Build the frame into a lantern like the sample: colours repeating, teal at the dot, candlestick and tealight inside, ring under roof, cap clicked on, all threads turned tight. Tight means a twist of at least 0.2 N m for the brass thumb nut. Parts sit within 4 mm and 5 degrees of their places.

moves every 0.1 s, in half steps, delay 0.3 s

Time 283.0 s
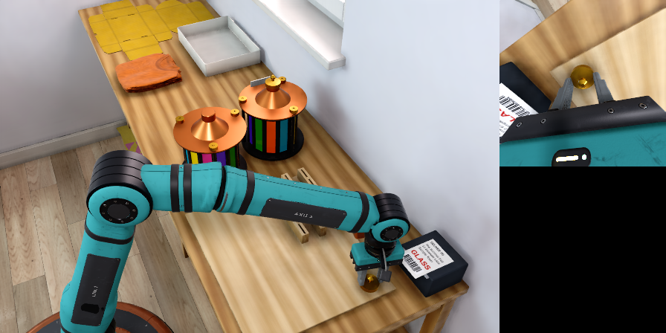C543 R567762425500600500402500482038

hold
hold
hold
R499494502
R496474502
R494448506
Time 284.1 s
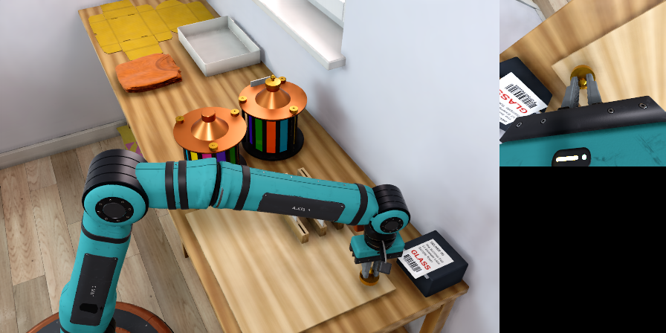C543 R565752428499600500402499483015

R405416598500500500500
R401424600
R397430603
R395436606
R394440608
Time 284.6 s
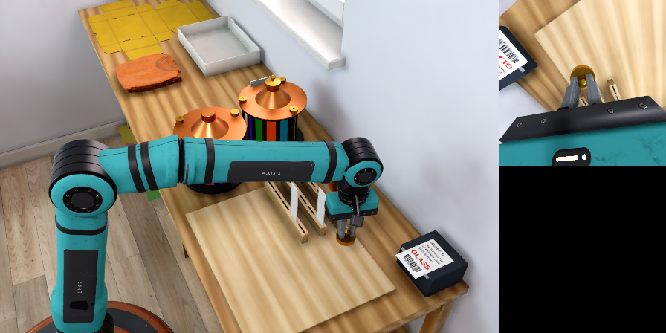C543 R548734445500600500402500482015

R393442609
R392446608
R392446608
R392450608
R392450608
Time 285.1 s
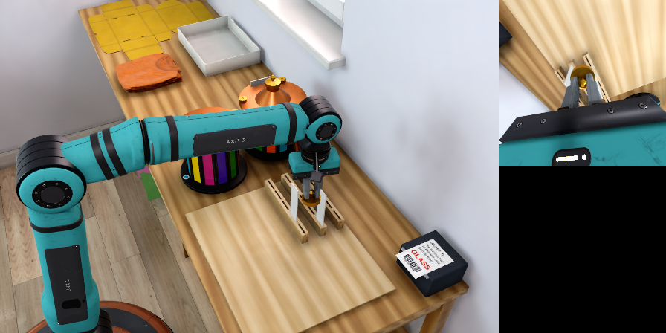C543 R528722466500600499402500483015

R393450609
R392448608
R393450609
R393452609
R392452611
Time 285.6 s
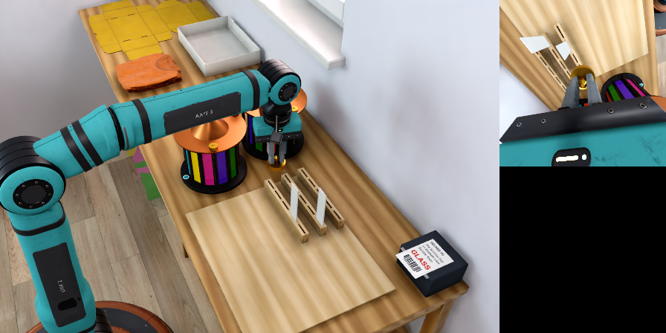C543 R507712488500600499402500483015

R391454610
R390458612
R390464612
R390472612
R396486604
